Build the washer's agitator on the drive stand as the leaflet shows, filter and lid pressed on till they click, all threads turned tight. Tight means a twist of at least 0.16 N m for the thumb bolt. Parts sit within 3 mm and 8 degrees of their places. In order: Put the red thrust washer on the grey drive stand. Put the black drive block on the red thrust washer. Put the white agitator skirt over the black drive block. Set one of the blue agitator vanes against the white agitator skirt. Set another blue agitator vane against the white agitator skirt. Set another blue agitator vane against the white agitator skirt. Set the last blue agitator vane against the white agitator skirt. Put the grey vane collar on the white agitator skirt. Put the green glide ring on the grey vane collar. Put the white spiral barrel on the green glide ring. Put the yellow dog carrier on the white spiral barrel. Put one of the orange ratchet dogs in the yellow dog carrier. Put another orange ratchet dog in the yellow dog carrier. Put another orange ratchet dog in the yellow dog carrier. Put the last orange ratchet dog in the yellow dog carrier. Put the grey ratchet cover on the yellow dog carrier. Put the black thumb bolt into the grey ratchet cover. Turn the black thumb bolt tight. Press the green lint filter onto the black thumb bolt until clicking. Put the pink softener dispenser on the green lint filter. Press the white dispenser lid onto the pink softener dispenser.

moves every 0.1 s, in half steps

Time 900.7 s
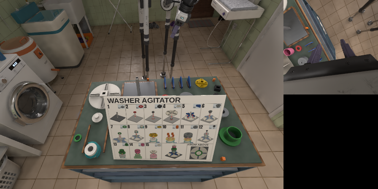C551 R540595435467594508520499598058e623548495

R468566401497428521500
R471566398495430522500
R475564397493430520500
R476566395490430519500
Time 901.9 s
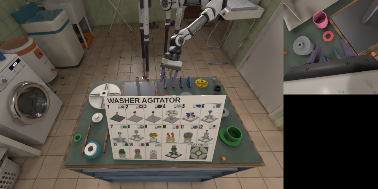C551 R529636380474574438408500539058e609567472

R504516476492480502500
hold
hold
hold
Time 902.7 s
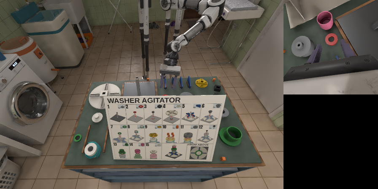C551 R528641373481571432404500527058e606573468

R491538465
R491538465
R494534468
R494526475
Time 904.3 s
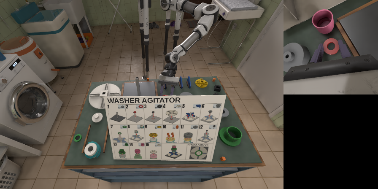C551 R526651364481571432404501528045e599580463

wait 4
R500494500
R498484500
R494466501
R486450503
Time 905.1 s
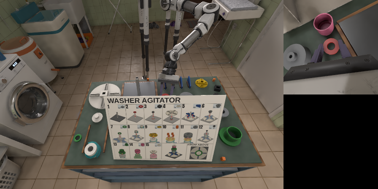C551 R525647364481571432404501528045e600578463

R472432505
R457422509e484450494
R446416513e475444490
R438414515
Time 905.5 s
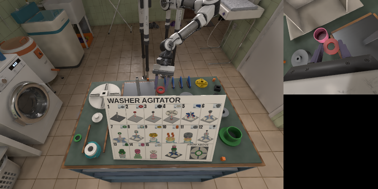C551 R517631366481571432404501528045e597569462

R435414514
R432416515
R428420516
R422430519
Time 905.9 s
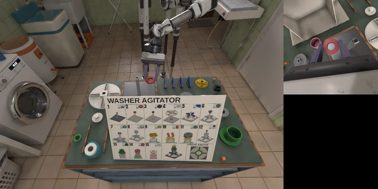C551 R505616369481571432404501528045e589560459

R418452520
R420474518e444480483
R437496513
R459508510
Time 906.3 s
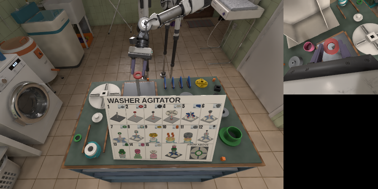C551 R488610372481571432404501527045e579556456

R481510505
hold
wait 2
R502502500
R502508501502500500500
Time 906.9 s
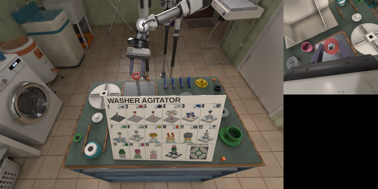C551 R487611373481571432404501528045e577557455

R502516501
R502526501502500500500
R502540500
R500552500
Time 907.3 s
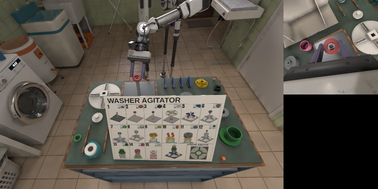C551 R487616373481572433404501528045e577559454

R500564500
R500570500
R500574500
R500576500
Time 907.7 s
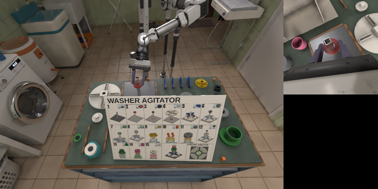C551 R487630373481572433404501528045e577567453

R500574500e492536494
R502570500
R502560500
R500548502
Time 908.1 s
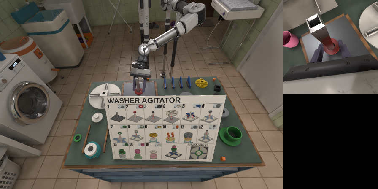C551 R487643373481572433404501528045e575575452

R500530502
R500514500
hold
R500502500
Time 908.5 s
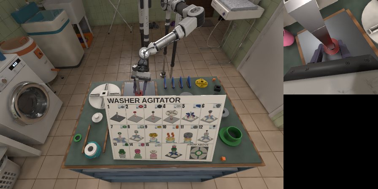C551 R487648373481572433404501528045e575578452

hold
hold
R500500500500500500516
hold
hold
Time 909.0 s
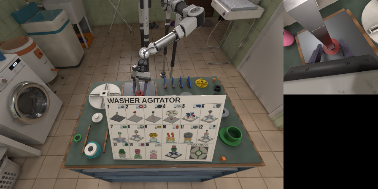C551 R487648373481572433404501528060e575578452

hold
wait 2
R501496504
R502488510
R507478521
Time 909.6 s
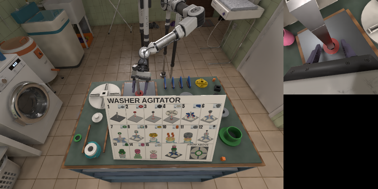C551 R488647374481572433404501528061e576577452

R514466534
R527462545
R546464553500498500500e558462525
R565472556502496500487
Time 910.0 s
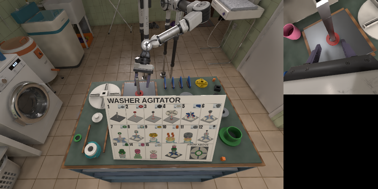C551 R493640383481571433404500527061e584571455

R582476556502494500500
R593482551500492500500
R600484546500492500500e584476556
R603488541500492500500e579472561
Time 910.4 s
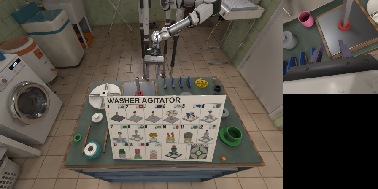C551 R511636393484571432403500523048e600566465

R603490535500494500500e576474566
R606492530500494500500e571476571
R609492523502494500500
R610496519502492500500
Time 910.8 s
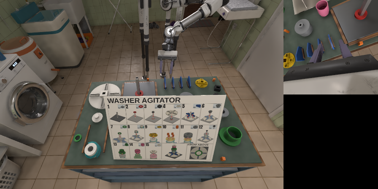C551 R532634400487571431402500518048e615561479

R610496512500492500500e556484577
R612498510500494500500e548480577
R613498505500494498500e541480574
R609500500500494500500e536484571
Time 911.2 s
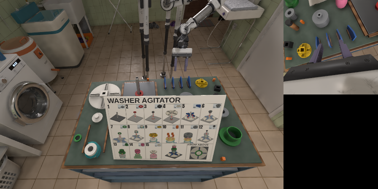C551 R555633402491571431401500514048e626558495

R610502494500492500500e528486563
R610504487500492500500e522486554
R609506484500492500500e515486544
R608506478500494500500e508486533
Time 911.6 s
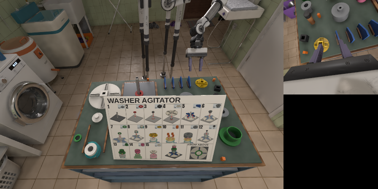C551 R577634400494571430400500508048e630555506

R606508472500494500500e506490523
R603510465500494500500e500492508
R595512460500492500500e497492495
R577510463e493492487
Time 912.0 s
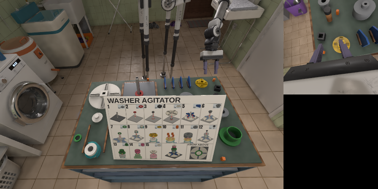C551 R597636393497572430400500504048e631553509

R555508472498496499500e498504490
R533506484e503514497
Re504512501
hold
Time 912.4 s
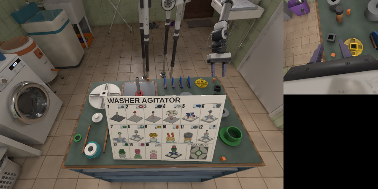C551 R606637389499571429400500502048e631554507

hold
hold
R490494492
R477484481500502500500
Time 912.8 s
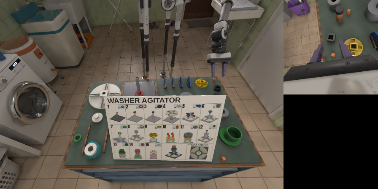C551 R605637389499571429400500502048e630554507

R459468469502506500500e490498478
R453456466502510500500e490498478
R466456478500518500500e496498491
R489466490500524500500e506508509
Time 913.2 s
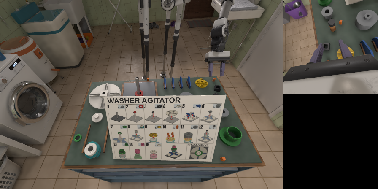C551 R597629383494571430400501510048e628553503

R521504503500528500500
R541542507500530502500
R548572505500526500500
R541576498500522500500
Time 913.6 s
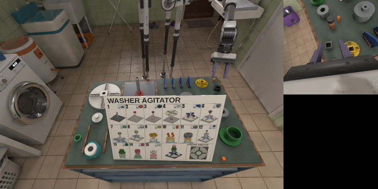C551 R603635384480571433404500528048e633565507

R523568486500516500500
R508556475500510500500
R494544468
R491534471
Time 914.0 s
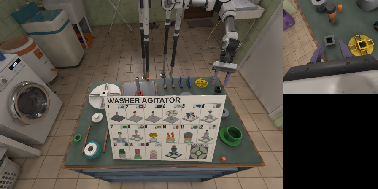C551 R605647379474571435407499536048e633580504

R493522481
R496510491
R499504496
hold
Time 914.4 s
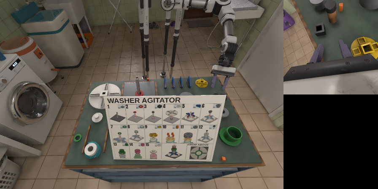C551 R604650377475571435407500536048e632582501

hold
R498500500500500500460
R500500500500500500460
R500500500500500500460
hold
